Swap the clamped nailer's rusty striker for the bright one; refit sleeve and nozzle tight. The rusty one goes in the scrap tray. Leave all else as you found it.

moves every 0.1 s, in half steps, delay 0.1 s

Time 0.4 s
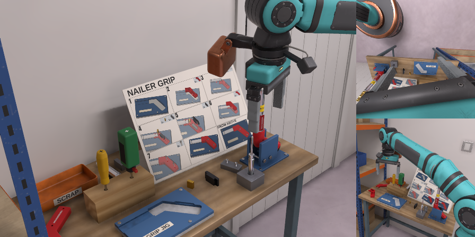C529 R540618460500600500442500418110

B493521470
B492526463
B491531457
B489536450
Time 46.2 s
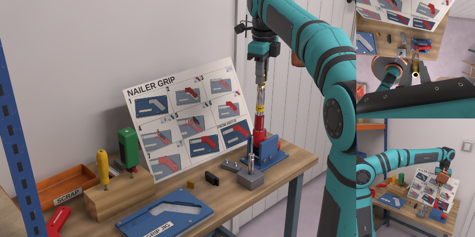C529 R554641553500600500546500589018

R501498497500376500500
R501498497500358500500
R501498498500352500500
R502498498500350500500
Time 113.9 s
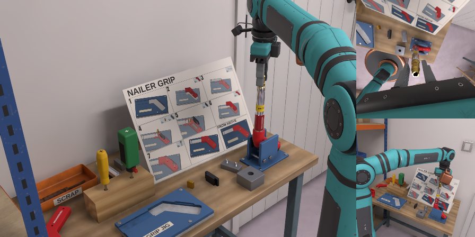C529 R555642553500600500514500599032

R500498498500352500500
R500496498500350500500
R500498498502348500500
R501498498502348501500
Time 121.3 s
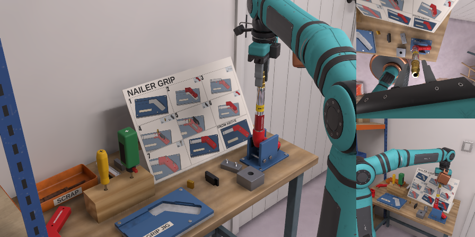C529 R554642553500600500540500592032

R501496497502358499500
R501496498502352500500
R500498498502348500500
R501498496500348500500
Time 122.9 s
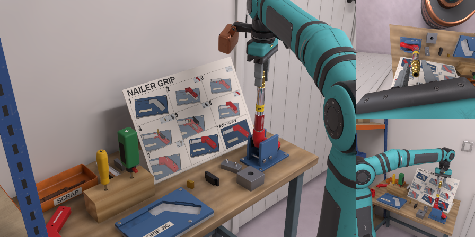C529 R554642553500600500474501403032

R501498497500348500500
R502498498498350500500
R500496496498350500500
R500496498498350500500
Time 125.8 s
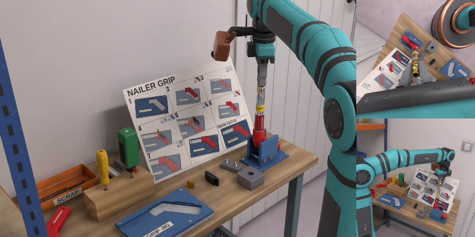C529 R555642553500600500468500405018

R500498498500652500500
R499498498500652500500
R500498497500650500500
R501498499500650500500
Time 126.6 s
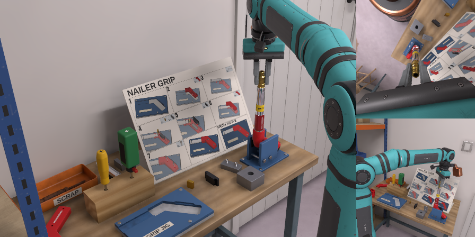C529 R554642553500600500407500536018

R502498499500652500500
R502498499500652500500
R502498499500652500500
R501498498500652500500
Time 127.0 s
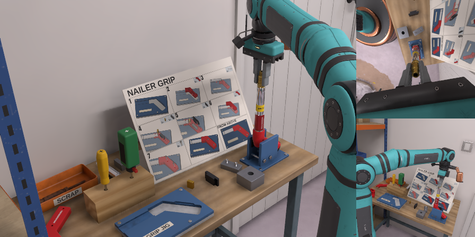C529 R554642553500600500461500592018

R501498498500650500500
R502498499500650500500
R502496498500644500500
R502496498500608500500
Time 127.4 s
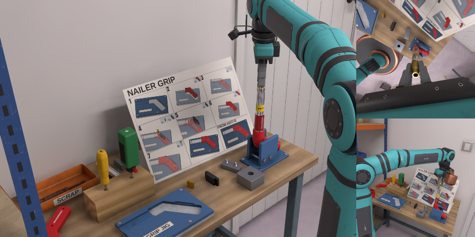C529 R554642553500600500530500596018

hold
hold
hold
hold
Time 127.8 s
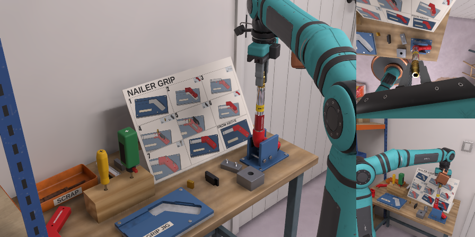C529 R554642553500600500555500584018

hold
R502496496502500499514
hold
R501498497
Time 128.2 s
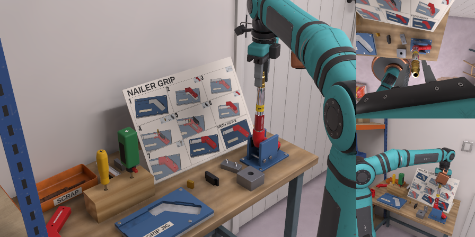C529 R555642553500600500555500584032

hold
R501498497500492500500
R501498497500454500500
R501496497500412500500
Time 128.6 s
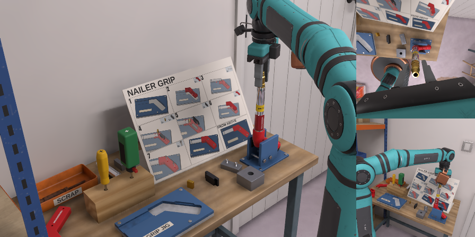C529 R554642553500600500546500589032

R501498497500376500500
R501498497500358500500
R501498498500352500500
R500498498500350500500
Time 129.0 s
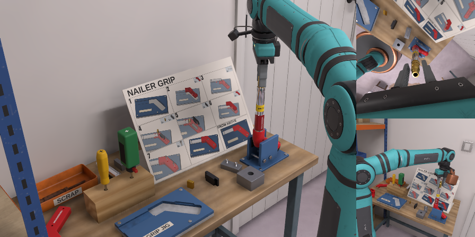C529 R555642553500600500475500597032

R500496498500348500500
R501496498500348500500
R500496496502348501500
R501498496501348501500
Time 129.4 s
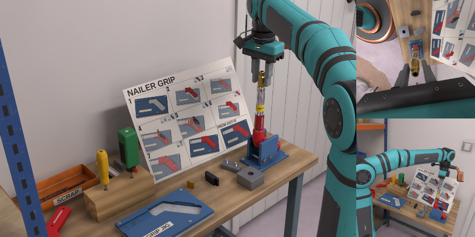C529 R554642553500600499418501557032

R501498497501348502500
R501498497502348499500
R500498498502350500500
R500498496500350500500
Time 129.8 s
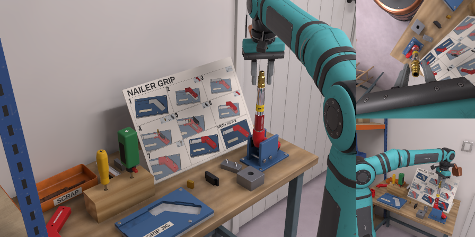C529 R554642553500600500404500471032

R501496496500350500500
R501498498500348500500
R501498498500348500500
R501498499500348500500
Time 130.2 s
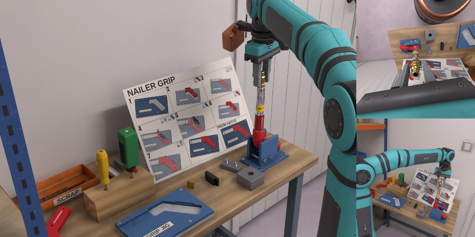C529 R554642553501600500446501416032

R501498497498348501500
R501496497498348501500
R502496498498350500500
R500496498500350500500
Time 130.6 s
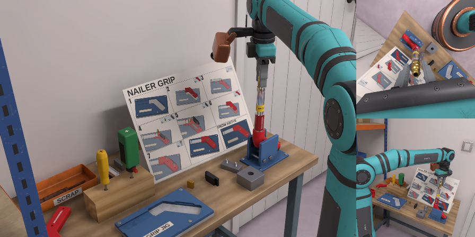C529 R554642553500600500524500403032

R501498496500350500500
R500498496500348500500
R501498496500348500500
R500498497500356500500
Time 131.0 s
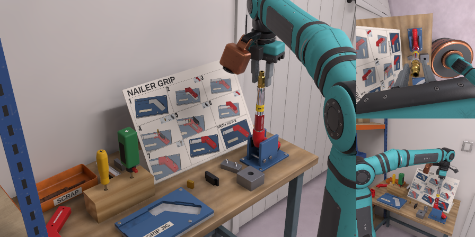C529 R554642553500600500586500450032

R501498497500394500500
R501498497499436498500
hold
hold
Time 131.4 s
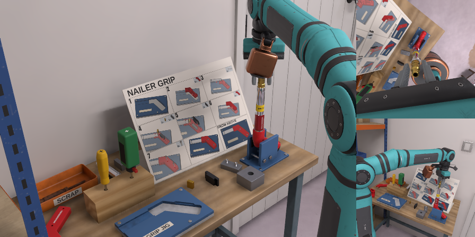C529 R555642553500600500600500494032

R500496498500498500500
hold
R500498498500502500468
hold
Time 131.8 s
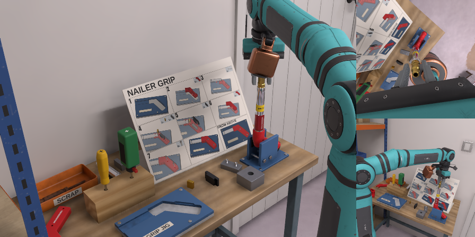C529 R554642553500600500600500495019

hold
hold
R502498498500506500500
R502498498500542500500
R502498498500586500500
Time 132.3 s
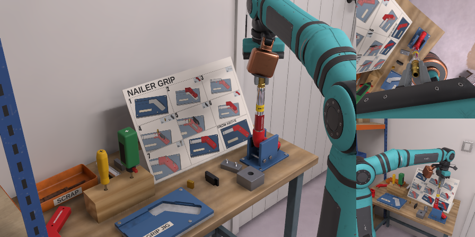C529 R554642553500600500599500485018

R502498498500620500500
R502498498500638500500
R501498497500644500500
R501498497500646500500
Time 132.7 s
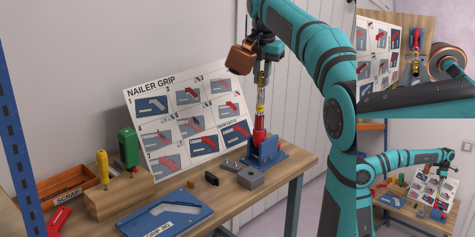C529 R554642553500600500565500424018

R500498497500646500500
R499498497500646500500
R501498498502648501500
R500498498502648500500
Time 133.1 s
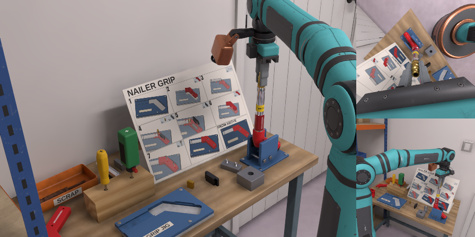C529 R554642553500600500492500400018

R500498498502648500500
R500498498500646500500
R501498497500646500500
R501498497500646500500
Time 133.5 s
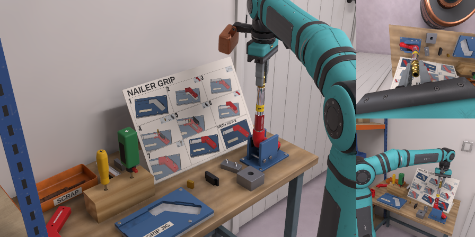C529 R554642553500600500424500435018

R501498499500646500500
R501498498500646500500
R501498498500648500500
R500498498500648500500
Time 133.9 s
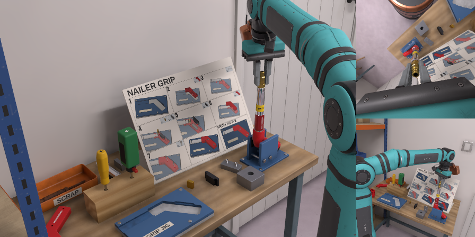C529 R554642553500600500400500507018

R500498498500648500500
R502498498500646500500
R502498499500646500500
R502498499500646500500
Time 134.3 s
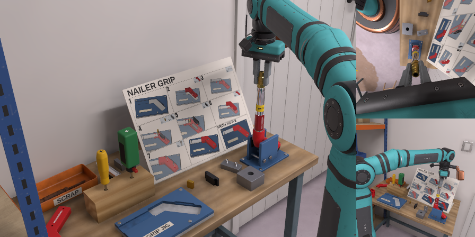C529 R554642553500600500434500575018

R501498499500646500500
R501498498500648500500
R501498498500648500500
R502498499500644500500
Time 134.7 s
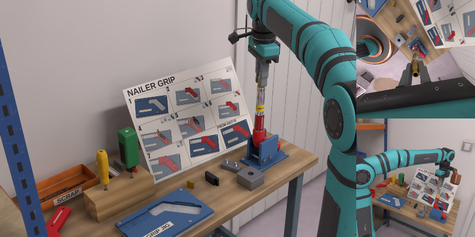C529 R554642553500600500506500600018

R502498498500626500500
R502498498500602500500
R501498497500574500500
R501498497500552500500
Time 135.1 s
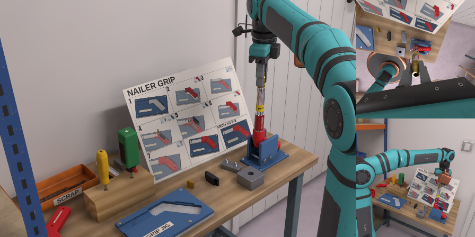C529 R554642553500600500553500585018

R501498497500532500500
hold
hold
hold
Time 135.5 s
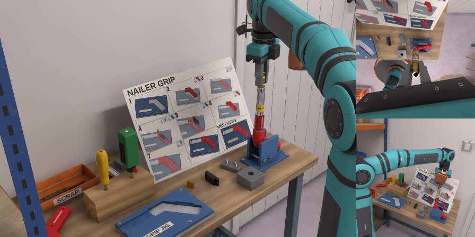C529 R554642553500600500562500579018

hold
hold
R502498499500508500532
hold
hold
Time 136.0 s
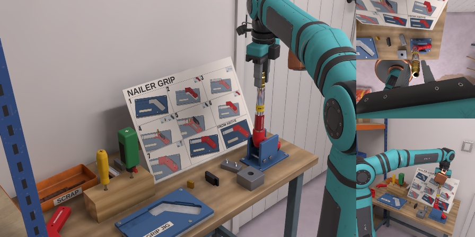C529 R554643553500600500564500577050

hold
R502486496
R500466497
R500438497
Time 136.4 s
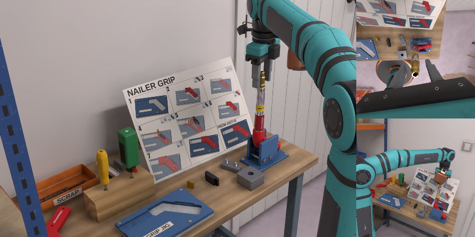C529 R555641553500600500564500577050

R500408497
R500388497
R500376497
R500382497
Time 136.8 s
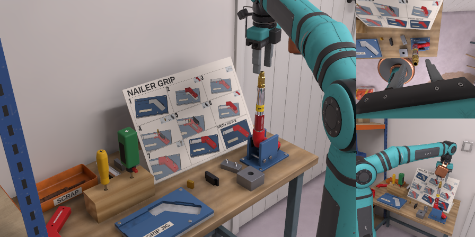C529 R554624553500600500564500576050

R500398497
R500424494
hold
hold
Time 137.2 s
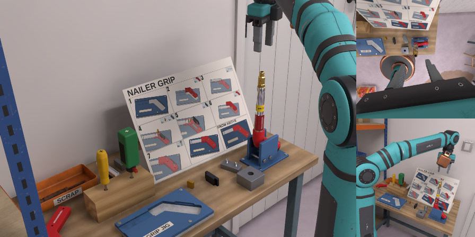C529 R554613553500600500564500576050

R500492497
hold
hold
hold
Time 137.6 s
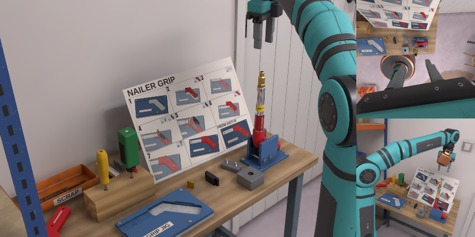C529 R554613553500600500564500576050

hold
hold
hold
hold
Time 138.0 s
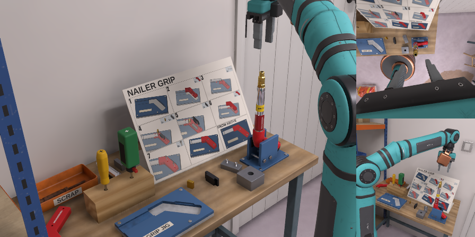C529 R554613553500600500564500576050

hold
hold
hold
hold
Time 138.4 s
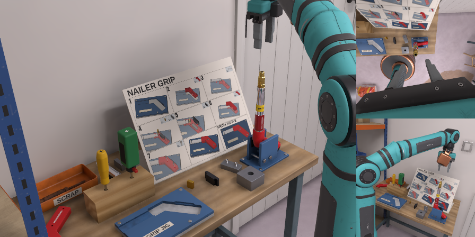C529 R554613553500600500564500576050

done
